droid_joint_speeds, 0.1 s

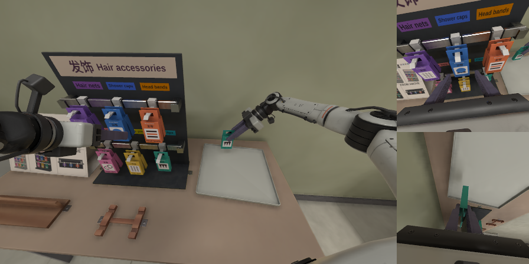R joints 83 54 -95 55 -47 68 -82, 597 -336 138, 21 61 -77, -95 32 0, 19. L joints 106 55 -95 126 -119 61 60, 540 135 316, 71 -28 -65, -36 -93 0, 74. Torso joints 356. Base. Head -18 38. Camera 152 -26 577, 75 -24 -62, -31 -95 0

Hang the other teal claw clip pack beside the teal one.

[0.54, 0.18, -0.16, 0.46, -0.08, 0.12, 0.53, 0.89, 0.05, -0.34, 0.04, 0.29, 0.01, 0.28, 0.39, 0.42, 0.013, 0.000, 0.000, 0.00, 0.00, 0.00]
